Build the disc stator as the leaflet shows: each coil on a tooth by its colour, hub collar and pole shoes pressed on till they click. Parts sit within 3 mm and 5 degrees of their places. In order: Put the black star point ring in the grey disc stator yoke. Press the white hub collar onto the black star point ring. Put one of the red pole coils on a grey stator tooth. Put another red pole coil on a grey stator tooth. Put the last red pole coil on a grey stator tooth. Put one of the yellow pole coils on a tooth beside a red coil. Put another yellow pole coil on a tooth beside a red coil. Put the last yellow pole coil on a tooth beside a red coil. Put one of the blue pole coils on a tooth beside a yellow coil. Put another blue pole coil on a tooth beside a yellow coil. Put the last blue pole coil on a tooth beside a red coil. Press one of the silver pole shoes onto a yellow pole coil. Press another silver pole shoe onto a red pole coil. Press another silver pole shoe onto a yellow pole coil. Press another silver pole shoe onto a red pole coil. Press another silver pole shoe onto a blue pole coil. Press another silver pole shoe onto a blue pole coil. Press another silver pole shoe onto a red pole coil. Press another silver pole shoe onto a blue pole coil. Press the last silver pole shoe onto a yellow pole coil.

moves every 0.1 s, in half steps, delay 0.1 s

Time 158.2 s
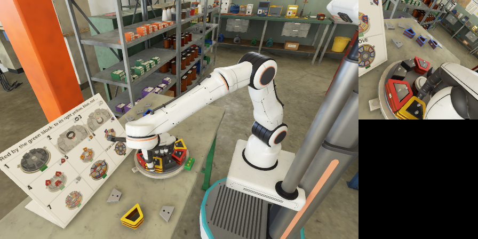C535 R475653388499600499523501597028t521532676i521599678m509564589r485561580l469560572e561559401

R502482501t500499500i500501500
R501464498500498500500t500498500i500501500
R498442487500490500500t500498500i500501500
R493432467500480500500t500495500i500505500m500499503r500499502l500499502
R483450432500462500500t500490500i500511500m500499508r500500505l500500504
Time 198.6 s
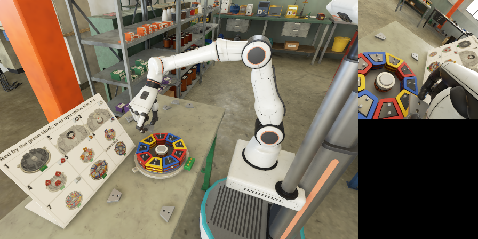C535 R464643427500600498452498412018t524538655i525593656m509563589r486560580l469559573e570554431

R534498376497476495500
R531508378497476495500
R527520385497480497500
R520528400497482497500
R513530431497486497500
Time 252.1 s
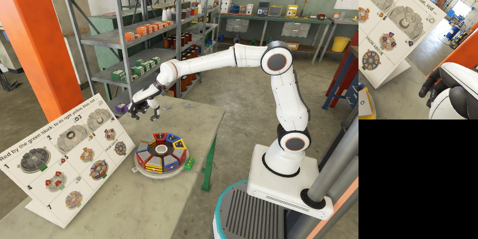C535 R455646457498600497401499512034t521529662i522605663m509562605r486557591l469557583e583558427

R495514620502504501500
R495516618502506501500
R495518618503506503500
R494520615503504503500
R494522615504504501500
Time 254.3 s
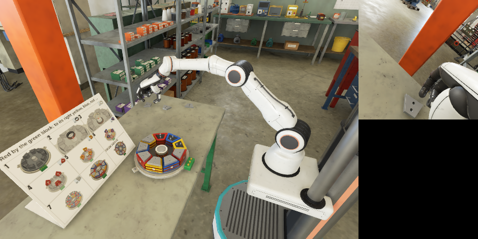C535 R450661521498600500402498520034t522528661i522605663m509562605r486557594l470556584e566585456

R492506493502500501500
hold
hold
hold
R502514501t501503495i501497495
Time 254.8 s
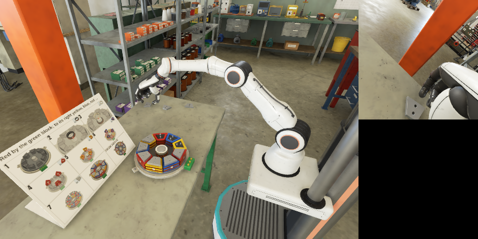C535 R449662520497600501402497520034t522528661i522605663m509562605r486557594l470556584e565585456

R501530502t502505494i501495494
R502528501t501504495i501495496
R501514498t501503498i501496499
R501504498499500502500i500496499
R502504499t500502500i500494500
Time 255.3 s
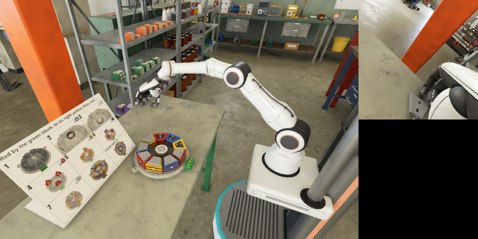C535 R448667521497600501402497520025t523534655i524598657m509562605r486557594l470556584e565586457

R502502501t500502500
Rt500506500i500500499
Rt500501500i500499500
Rt501508498i502491497m500500498r500500498l500500499
Rt501514495i503482493m500499495r500500496l500500496
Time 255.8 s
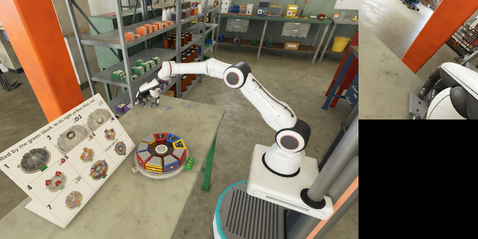C535 R448668521497600500402497520021t524537654i524595656m509562605r486557594l470556584e565587457

Rt502521492i504478489r500500496l501501496
R503498497i503479490m500500495r500500496l501501496
R504488495t503522492i504478490m500500495r500500496l501501497
R507476485500504500500m500500496r500501496l501501497
R514462460500516500500m500500496r500501496l500501497
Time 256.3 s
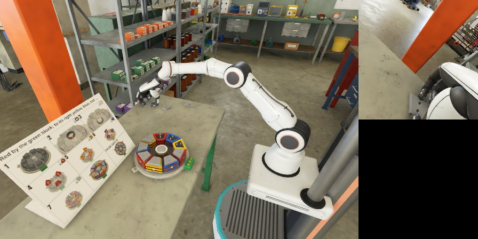C535 R449667520497600500402497520018t524538655i524592656m509562598r486557588l470557579e565586456

R520454433500526500500i504479490m500500496r500501496l500501497
R526456414500532500500m500500496r499501496l500501497
R530464409498534499500m500501496r499501497l500501497
R529470411499534498500
R526474414499534498500m500502498r500502498l500501498
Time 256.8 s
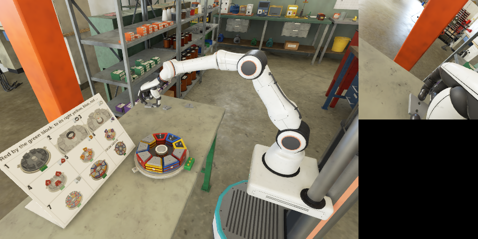C535 R455657500496600500411496546019t524537655i524592656m509562591r486559581l469559573e577565437

R526478414499534498500
R529478411499534498500
R530478409499534498500
R530478401499538498500
R533480393499542496500
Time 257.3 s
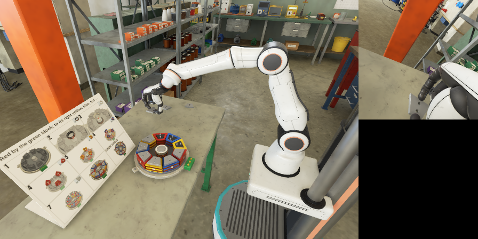C535 R462652479495600500429497570019t524537655i524592656m509564589r486560580l469560572e585557425

R536482388499542496500
R536484388499542498500
R536488388499544498500
R536492388497544497500
R532498397497540497500t501523490r499501499
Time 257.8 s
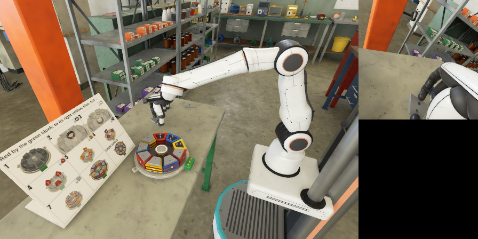C535 R472648449495600501462497593019t525537655i524592656m509564589r486560580l469560572e591553413

R529502413497534497500
R521510439497524497500
R512512468499512498500
R506510487
R503502497499502498500
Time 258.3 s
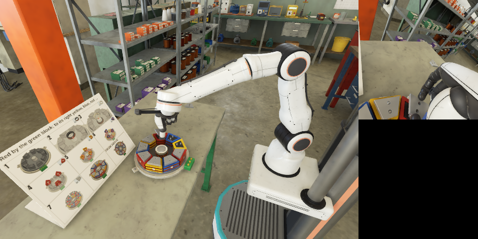C535 R478649429495600502489497599019t524538655i524592657m509564589r485561579l469560572e588555407

hold
R502496501498500499500
hold
R501498502
R499502502
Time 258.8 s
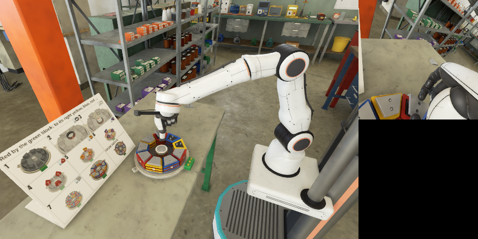C535 R478650428496600501490498599019t524538655i524592657m509564589r485561579l469560572e587555407

R497504503498500499500
R498504501
R499504502
R502508501
R504512501
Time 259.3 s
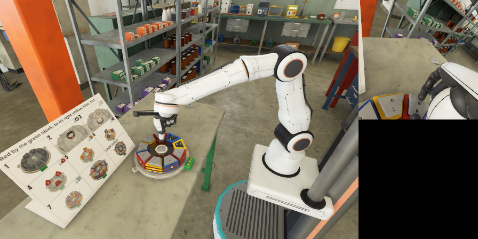C535 R477652428497600500490499599019t524538655i524592657m509564589r485561579l469560572e586556407

R504518501
R502524501
R502526501
R502530501
R504526501
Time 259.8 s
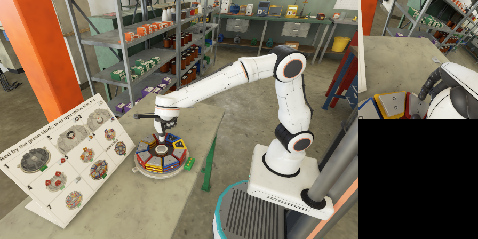C535 R477655428495600501490499599020t523537654i524592656m509564589r485561579l469560572e585556407

R504518501t503523493
R504504501
R504492501
R504490501
hold
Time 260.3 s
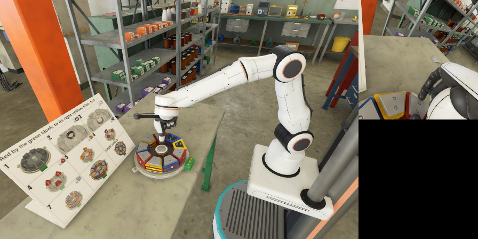C535 R477654428496600500489499599019t523538655i525592657m509564589r485561579l469560572e585556407

hold
R502492501t502517493i503483492
R502488501t501506498i501494498
R502478501t500499500i500501500
R503466505t500498500
R504456528500506500500i500503500
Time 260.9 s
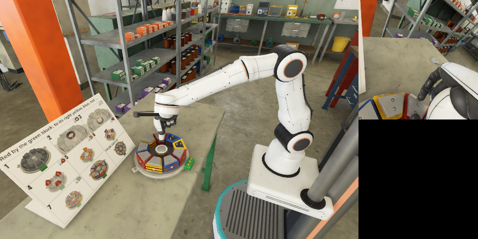C535 R477651428496600500489499599019t524538655i525592657m509564589r485561579l469560572e586556407

R505456558501512498500t499494500i499508500m500498506r500499502l500499502
R507472588501518498500t496492507i498511506m500497510r500497509l501496505
R507492609501524498500t498494506i498509506m500498511r500498507l502495507
R508506617501526498500m500500509l501499506
R508510617502526499500r500500503l501500504
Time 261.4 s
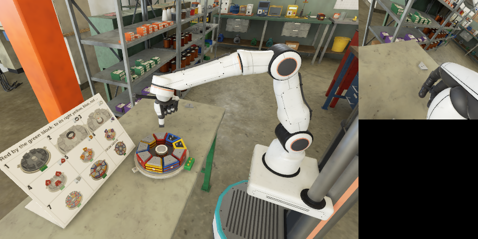C535 R478644450498600501505499600033t521529661i523604663m509561601r486558587l470555578e585556412

R508514617502526499500m500501503
R507518619502524499500r500500503l501499504
R508522617502524499500r500500503l500500503
R509524616502526499500r500500503
R507528613504526499500r500500502l500500501
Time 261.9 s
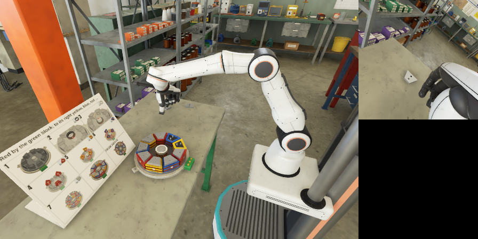C535 R480650485500600501532499595033t522529661i522605663m509562605r486558592l469556584e572565425

R505532612504524499500r500499502
R504536604502522501500
R505534585502518501500
R505530558502512499500
R504524528502506501500
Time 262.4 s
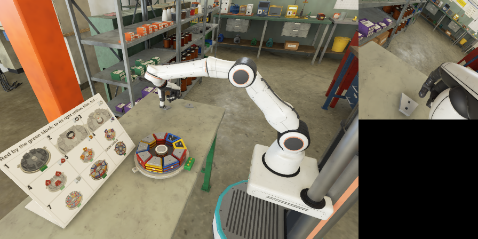C535 R481659511502600502549498587033t522529661i522605663m509562605r486557594l469555584e562577438

R501512509
hold
hold
R492518498t501502495i500497495
R486538498502500499500t502504493i501495493
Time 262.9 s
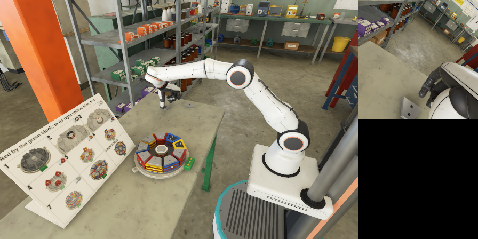C535 R480662512501600502550498587032t522530660i522604661m509562605r486557594l469555584e561579438

R490534499t501504495
R498516499t501503498i501496498
R502504499499500502500i501495500
Rt500502500
Rt500502500i500499500
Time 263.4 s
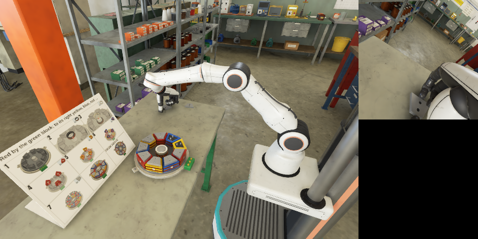C535 R479667512501600503550497587024t524534654i524597656m509562605r486557594l469555584e559581439

R502500501t501506500i500501500
hold
Rt500501500
Rt500505498i501492497m500500499r500500498l501500499
Rt501513495i502484494m500499495r500500496l501501496
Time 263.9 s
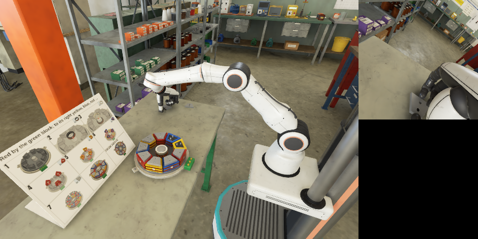C535 R479667512501600503550497587020t524538654i524597656m509562605r486557593l469555584e559581439

Rt502520493i504479491r500500496
Rt502520493m500500495r500500496l501501496
R501492496t502521492i503480492m500500495r500500496l501501497
R502482492r500501496l501501497
R506468473i503480491m500500496r500501496l500501497
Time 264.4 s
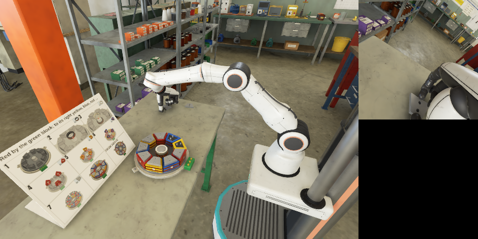C535 R479667511501600503550497587018t524539655i524594656m509562597r486557587l470557578e559581439

R511456443501502502500t502522491m500500496r500501496l500501497
R514454414
R515458398500504500500m500501496r500501497l500501497
R517464388
R519468384498502499500m500502498r499502498l500501498
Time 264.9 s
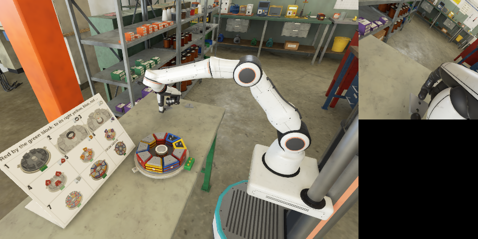C535 R481656491500600504551497586018t524539655i525594656m509562591r486559582l469559574e565571430

R519472384498504501500
R519474384
R519478384498502499500m500500499r500502499
R519480382498502499500
R517484382498504499500
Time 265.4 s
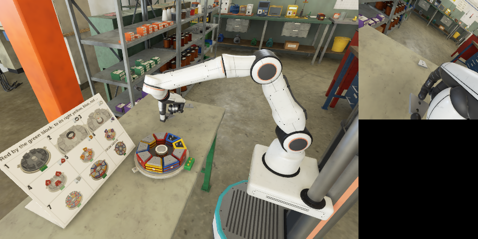C535 R486649459498600504553497585018t524539655i525594656m509564589r486561580l469559572e574562417

R517486382498504499500
R517494388498502499500
R517500396498502501500
R514506419
R508512452
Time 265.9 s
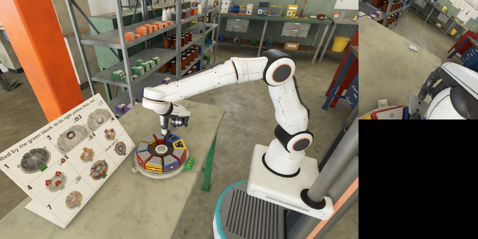C535 R491648429497600505556498583018t524539655i525594656m509564589r486561580l469559572e578559407

R505512478
hold
hold
hold
R502498501
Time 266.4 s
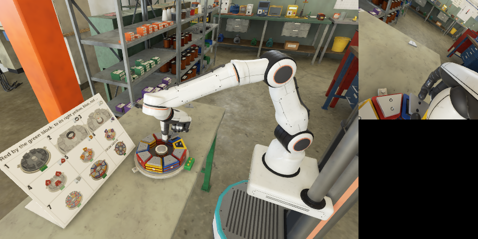C535 R491650424497600504556498583018t524539655i525594656m509564589r486561580l469559572e578560405

hold
R503498503
hold
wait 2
R501500502
R499502502
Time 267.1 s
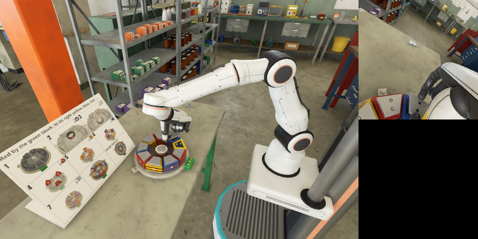C535 R491650424497600504556498583018t524539655i525594656m509564589r486561580l469559572e578560405

R499504502
R501504502
R502508501
R502514501
R502520501
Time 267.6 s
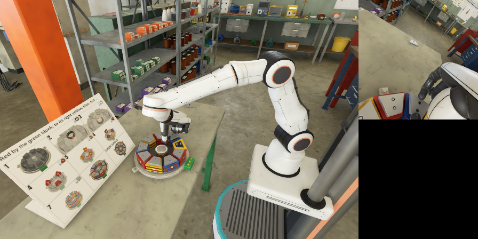C535 R491653425497600504556498583018t524539655i525594656m509564589r486561580l469559572e577560405

R504522501
R504524501
R504530501
R502524501
R502514501
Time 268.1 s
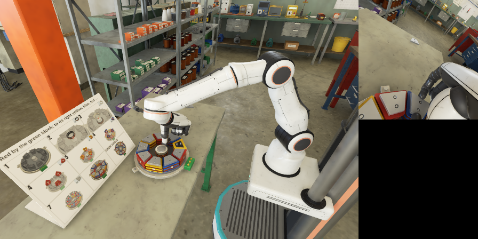C535 R491655425496600504555499583018t524539653i525594654m509564589r486561580l469559572e577561405

R502500501
R502488501498502499500
R502486501
hold
hold
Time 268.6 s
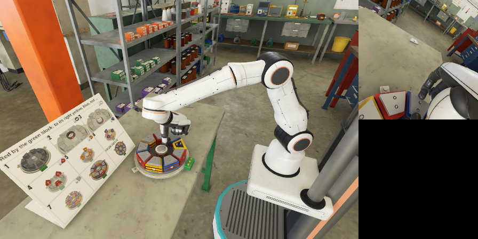C535 R491654425498600504556498583018t523540655i525594656m509564589r486561580l469559572e576561405

Rt502516493i502484493
R504486501t501505498i501494498
R504474501t500499500i500501500
R505462506
R514462536500496500500t500498500i500503500
R523466570500490500500t499492501i499508502m500499507r500497504l501498505
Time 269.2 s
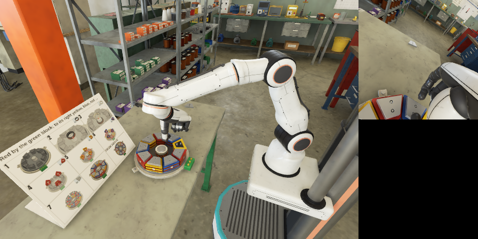C535 R491649426497600504556499583019t524539655i525594656m509564589r486561580l469559572e578560405

R530474595498488499500t496491505i498509506m500499508r500498504l500498504
R534484609499488498500i498507506m500501510r500497509l501497508
R536492616501488498500m499500509r500500506l500499505
R538496616502486499500t499498502m499499507r500500505l500500504
R538500616502486499500m500499504r500500503l501500502
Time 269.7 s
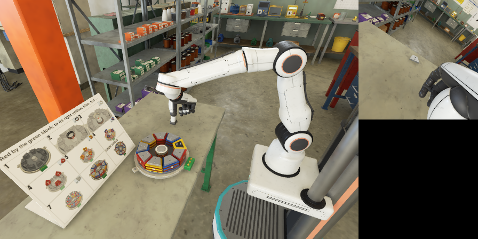C535 R500644457498600502544500590033t520529660i522605662m508562603r486559589l469556581e591553414

R538504616502488499500t501499501m500500502r500500503l501499503
R536508614502488499500t502500500r500500503l501500502
R534512613504486499500t502500500m500500501r500499502l500500502
R536516614504486499500
R537520612504488499500r500499501
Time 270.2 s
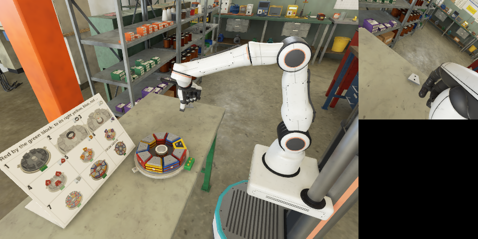C535 R508646485499600501532499595034t521528661i522605662m509562605r486558593l469556584e597552419

R536524609504488499500l501500500
R534532607504488499500
R530540595502488501500
R524546578504490501500
R516542549
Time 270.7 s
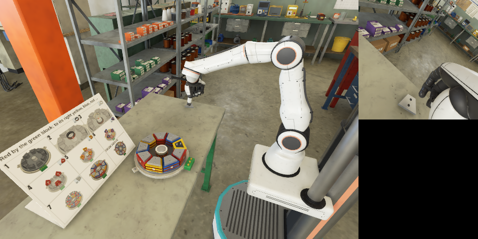C535 R517655513500600501521500598034t522528661i522605662m509562605r486557594l470556585e597553427

R508532521504498501500
R503516503
R501506498
hold
hold
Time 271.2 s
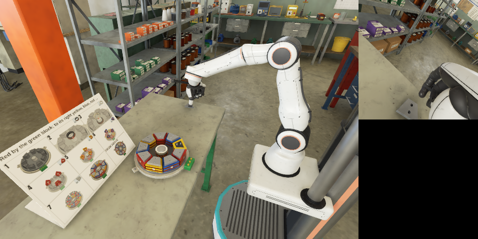C535 R518661518499600502519498598034t522528661i522605662m509562605r486557594l470556585e595554430

R496520501501502498500t501502495i501497495
R489540503t502505493i501495494
R489536501501500498500
R496516499t500503498i500496499
R501506498t500502500i501495500
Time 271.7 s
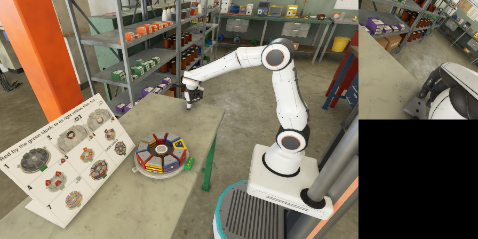C535 R516667518501600502520497598026t523533654i523600657m509562605r486557594l470556585e591556432

Ri500495500
Rt501502500i501495500
Rt501506500i500501500
Ri500501500
Rt500503499i500496499r500500499
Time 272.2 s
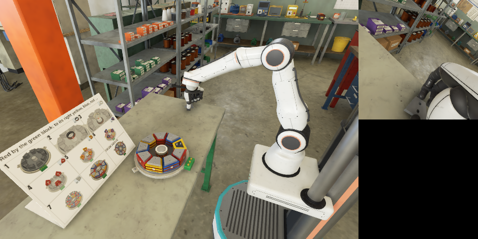C535 R516667518501600503519497598020t524538655i524596656m509562605r486557594l470556585e591556432

Rt501509496i502486495m500500496r500501496l500500497
Rt502517493i504479491r500500496l501500496
R502498499t502520493i504479491m500500495r500500496
R502488494500496500500t502522493i504479491m500500495r500500496l501501496
R500476481500490500500t502522492r500500496
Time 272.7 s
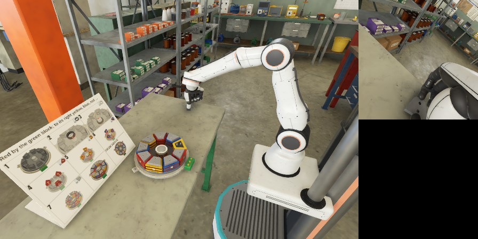C535 R516667518501600502519497598018t524538654i525593656m509562600r486557589l470556581e591556432

R492462450502474501500i503479490m500500496r500501496l500501497
R487454419502456501500m500500496r500501496l500501497
R485456397499442502500
R482464388498436501500m500500496r499501496l500501497
R480468381498434501500m500500496l500501497
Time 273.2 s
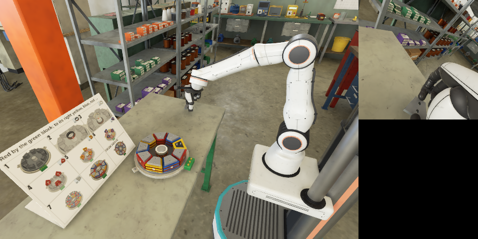C535 R513658499499600503482496598018t524538655i524592656m509562594r486558583l470558575e604550422

R480472381496434501500
R482474382495434503500m500502498r500502498l500501498
R482476382495432503500
R481480390496438501500
R481482398494442500500
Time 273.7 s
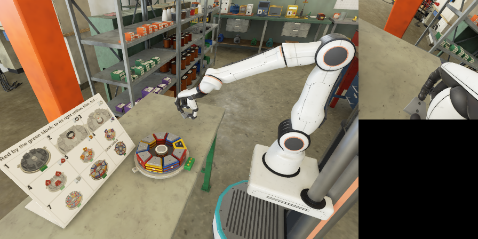C535 R507651464498600502424497565019t524538655i524592656m509564589r486560579l469559572e626548410

R482486400494444500500
R482486402493444502500
R481488398493442502500
R481488398494442500500
R481492398494442500500
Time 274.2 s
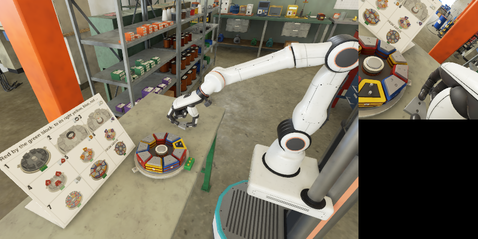C535 R503648439498600500402499521019t524538655i524592656m509564589r486560579l469559572e630548408

R480496400494444500500
R482502402494446500500
R487508427494460500500
R492512458493476502500
R497508482493488502500
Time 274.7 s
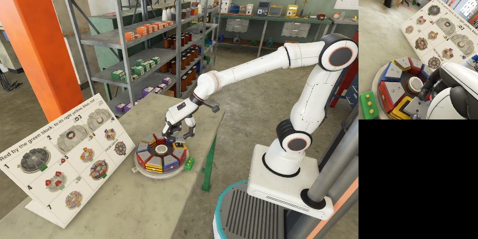C535 R499649415500600499403500476019t524538655i524592656m509564589r486560579l469559572e625548410

R499502496
hold
hold
R501502504497500497500
R501506504495498494500
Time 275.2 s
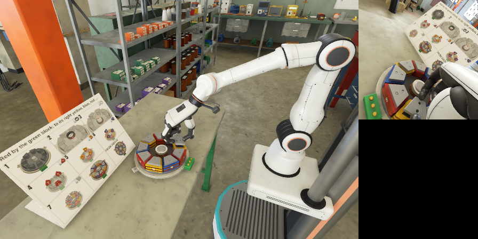C535 R498650413500600496404499472019t524538655i524592656m509564589r486560579l469559572e623548411

R501508502
R502508501498500499500
R502510501
R502514501
R502520501
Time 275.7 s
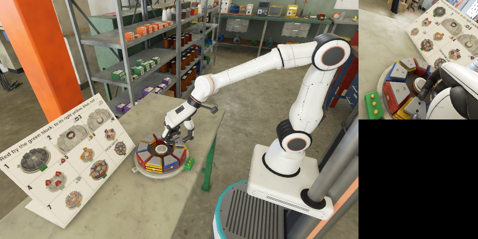C535 R498653414502600494404500472019t524538655i524592656m509564589r486560579l469559572e620548411

R502524501
R502526501
R502530501
hold
R504518501
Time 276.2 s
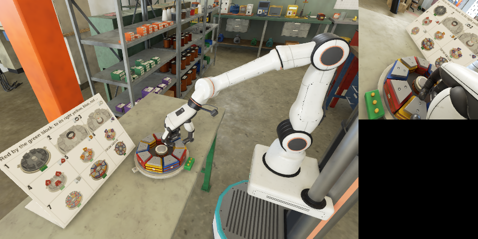C535 R498655414501600494404499472020t525536653i525591654m509564589r486560579l469559572e619548412

R504504501
R504492501
R504490501
hold
hold
R501492502t501511496i502489496
